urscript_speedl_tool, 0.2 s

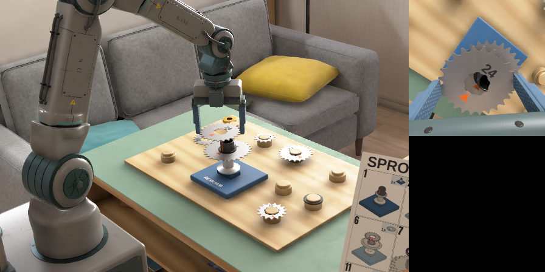R -5 699 1454, 0 100 1, 99 0 -14, 97. Base. Camera 850, -3 44 90, 100 6 0

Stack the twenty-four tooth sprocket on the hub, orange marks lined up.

speedl(in_tool([-0.026, 0.045, 0.042, 0.00, 0.00, -0.18]), a=5)
rq_move(54)
set_base([0.000, 0.000, 0.00])
